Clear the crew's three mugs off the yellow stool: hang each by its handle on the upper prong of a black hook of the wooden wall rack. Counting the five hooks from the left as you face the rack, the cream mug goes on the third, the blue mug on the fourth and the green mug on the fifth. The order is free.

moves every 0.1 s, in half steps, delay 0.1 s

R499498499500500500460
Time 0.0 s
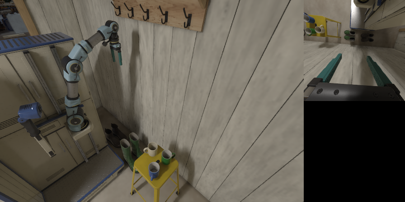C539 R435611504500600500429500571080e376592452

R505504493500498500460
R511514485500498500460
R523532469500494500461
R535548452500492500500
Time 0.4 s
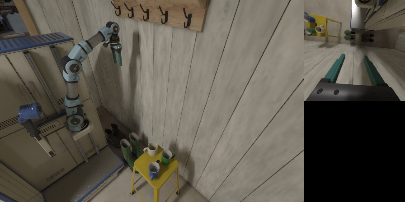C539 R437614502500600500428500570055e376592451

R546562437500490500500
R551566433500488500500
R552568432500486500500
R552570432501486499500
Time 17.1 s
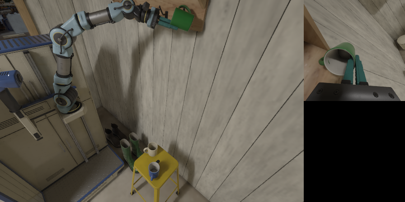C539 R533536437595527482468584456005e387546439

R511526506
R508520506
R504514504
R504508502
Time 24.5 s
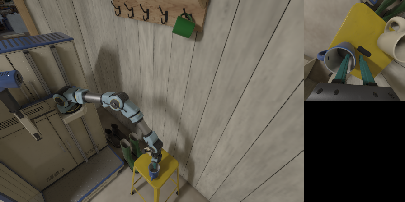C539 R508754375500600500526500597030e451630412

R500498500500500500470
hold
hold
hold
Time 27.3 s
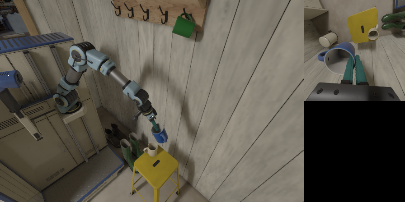C539 R509666388538592494458523588006e415563422

R495400534481468485500
R494398532481470485500
R494402538481470485500
R491402535478472485500
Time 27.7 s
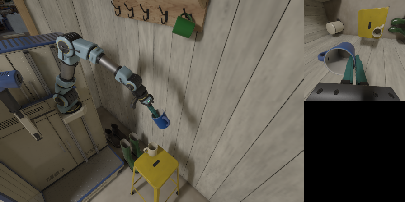C539 R508645395549587492443539572006e400553426

R491402538477472483500
R491402541477472483500
R488406540477474486500
R488406543475474484500
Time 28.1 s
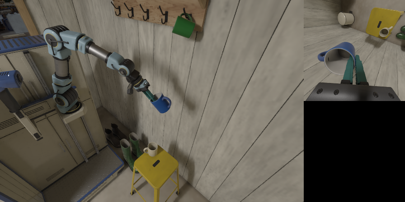C539 R506624404561579489435557551006e386546431

R486408547474474486500
R483408547474476486500
R481410551473476484500
R479412551473476484500
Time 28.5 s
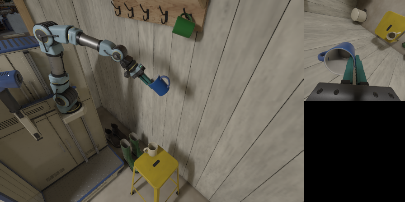C539 R503605414570570487434571526006e373543435

R478414557471478486500
R477416558471480486500
R475420559470480487500
R474422558470480487500
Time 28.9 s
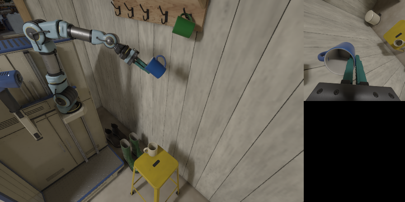C539 R498587426579559486440580499006e360541438

R480418555468480485500
R489414548468482485500
R501408537468484485500
R511400528468484485500
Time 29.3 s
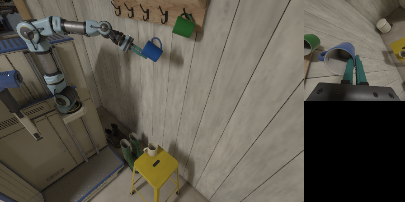C539 R495570438586548484450582472006e351541440

R517398519467486487500
R520398517467488487500
R520402517470490487500
R516408515475490487500
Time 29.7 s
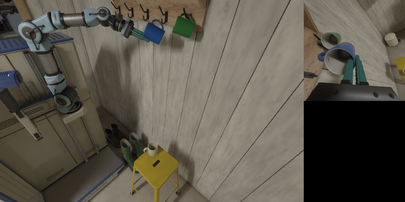C539 R499548442592536483460575448006e352541440

R512432511484494491500
R507454505492498494500
R503478503
R500490500499500499500
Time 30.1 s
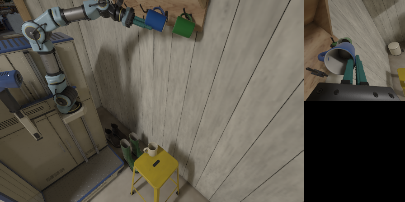C539 R501536445594530483466571438006e356541440

hold
hold
R497490511500498497500
R493480525
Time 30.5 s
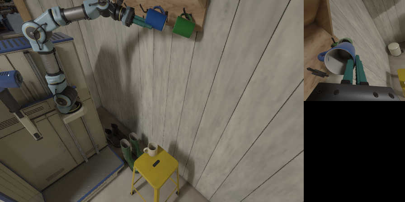C539 R501535445594530482466571438006e356541440

R490466546502500496500
R491460559
R501474558
R511494549501498499500
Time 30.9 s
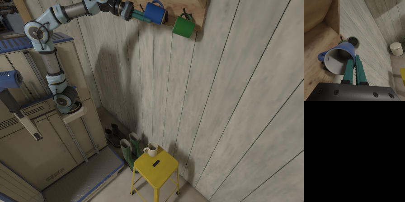C539 R500529455594528483467571438006e358541441

R519514539
R517524531
R516530524
R515530516
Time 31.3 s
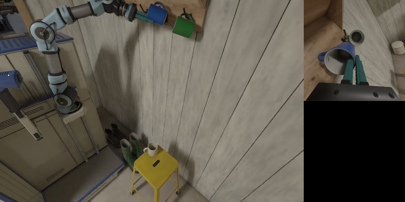C539 R504533463594528484468572438006e363541442

R512528511
R512528508
R510522505
R510520505
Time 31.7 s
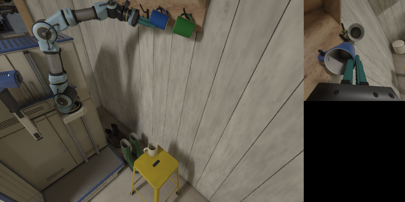C539 R507540466595528484468572438006e365542442

R505512503
R503508500
hold
R500502497
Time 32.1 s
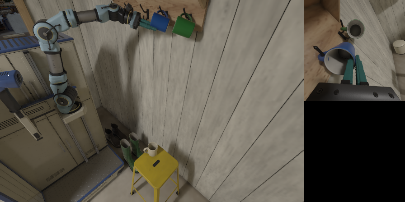C539 R508542467595528484469572438006e366542442

hold
hold
R499500496499502501520
hold
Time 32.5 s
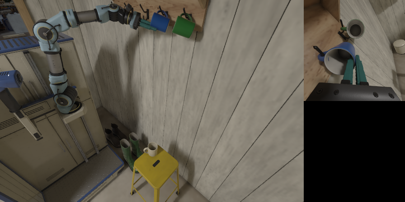C539 R508542467595528484469572438006e366542442

hold
hold
hold
hold
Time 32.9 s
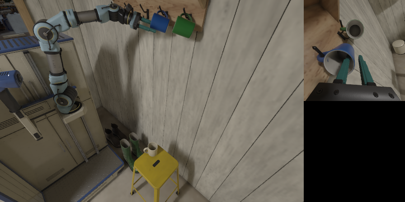C539 R508543466595528483468572438026e366542442

hold
R490496501
R479494503
R459488505
R443488502
R430494490
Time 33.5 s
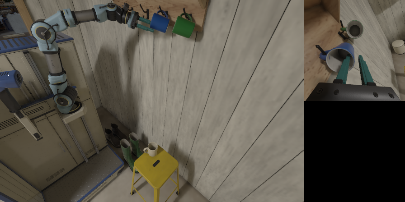C539 R503541467595528483468572438026e362541442

R428506476503500503500
R433524461504500507500
R445546453506502513500
R469568456509502519500
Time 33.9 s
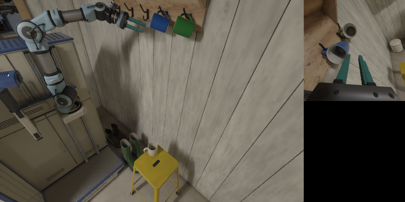C539 R490542464594529484467572439026e347541440

R491588463510502523500
R509602468510504526500
R517606471510504526504
R519608473511504525500
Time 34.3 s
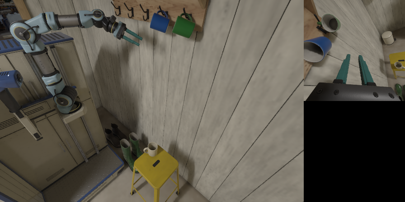C539 R485561454588545485455570445026e343542438

R519608473510504523500
R519608473510504523500
R519608473510504526500
R517604474510506526500
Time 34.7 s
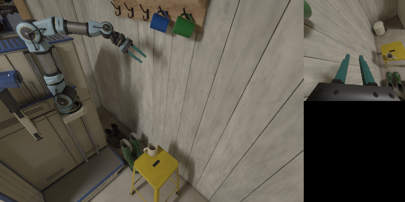C539 R490584449578561486441564451030e352541439

R517606474509506525500
R517608474510506523500
R517606474510506523500
R516606473509506525500
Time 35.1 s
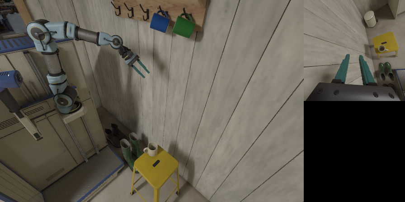C539 R493608443565575488428556458030e364542439

R516604473509506525500
R516604473509506525500
R516604473509506525500
R516604475507506526500
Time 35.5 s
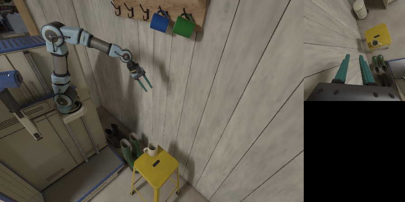C539 R497631437550586491417544465030e381545440

R517604474507506526500
R516602473507506523500
R514602474507506523500
R516604475506508524500
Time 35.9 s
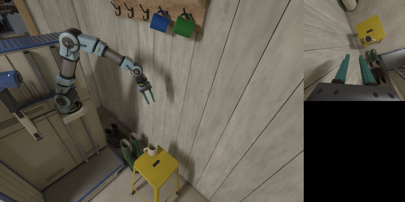C539 R501653432532594494409529471030e400552437

R516602475506508524500
R514602474506508524500
R516602473506506524500
R516602473504506523500
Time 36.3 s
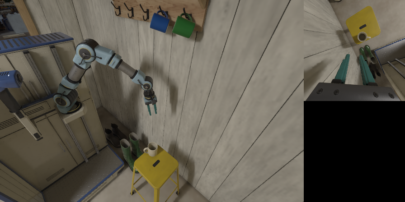C539 R504676426514599497403513477030e419565433

R517600474503508519500
R519600473501508510500
R519600473501508504500
R519596473501508501500
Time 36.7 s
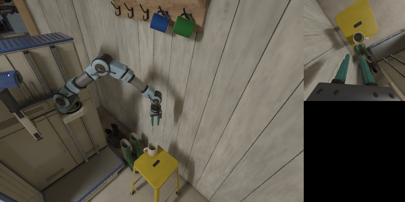C539 R508699420500600499401499483030e435582428

R514594471500508500500
R510590469499506499500
R507588469499506499500
R506582471
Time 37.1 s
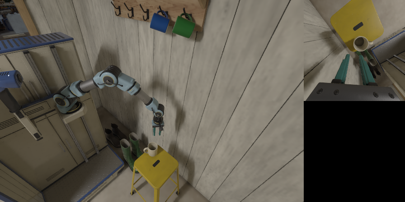C539 R511719414498600500401498488030e444597424

R506572473500504497500
R504554480
R502534487
R500514494500500500500
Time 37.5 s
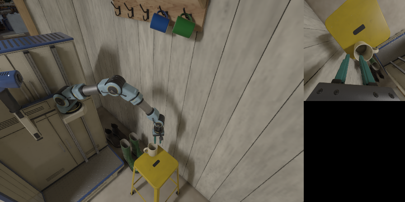C539 R513735409499600500400499491030e448610420

hold
hold
R497498500
R497500500
R497510503
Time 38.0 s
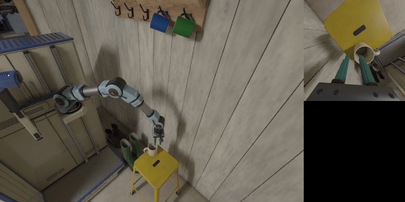C539 R513737408499600500400499491030e449611420

R497522505500498500500
R497540505e508528503
R497552503500498497500e511536503
R499554501e511540503
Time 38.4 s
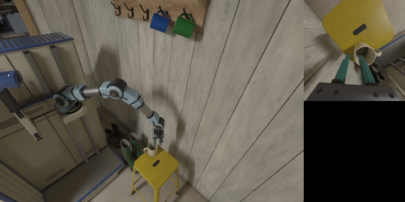C539 R512742409499600500400499490030e450615420

R499546501
R499532501
R500520500
R500510500
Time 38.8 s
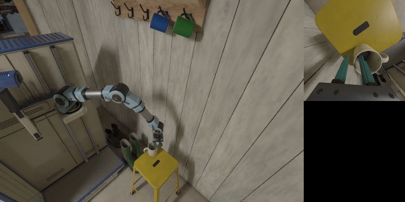C539 R512753409500600500401500490030e452622420

hold
hold
R497496500500500500470
hold
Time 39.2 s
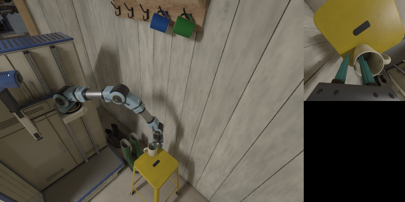C539 R512754409500600500401500490030e452624420

R500498500
hold
hold
hold
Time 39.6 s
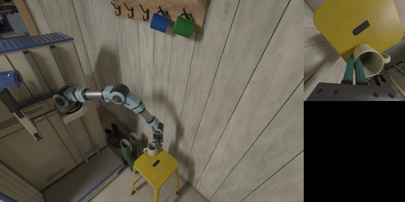C539 R512754409500600500401500490005e452624420

hold
hold
R500490500
R500476500
R499448501500502500500
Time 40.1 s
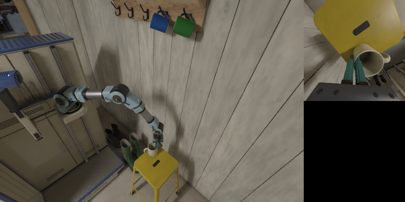C539 R512753409500600500401500490005e452623420

R494426505500508500500
R485410513500516500500
R477404523500526503500
R473402530500532503500
